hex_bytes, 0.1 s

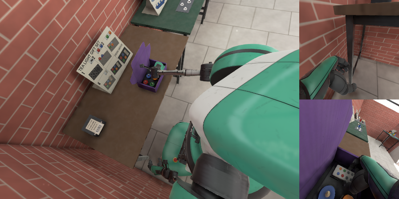R -83 935 629, -19 97 17, 42 -8 90, 21, tips 15 22 124, 15 72 125, 6 45 62, -10 42 56, -22 42 51. L -126 1153 -42, -15 82 55, 96 -1 27, 46, tips 15 -16 125, 21 -77 125, 4 -77 125, -12 -78 122, -27 -80 109. Base. Camera 1784, -13 92 37, 99 14 0

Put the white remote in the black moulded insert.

8067FF810800800800EFB800800800800800800800800800800800800800800800800800800800800800849800800800800800800800800800800800800800800800800800800
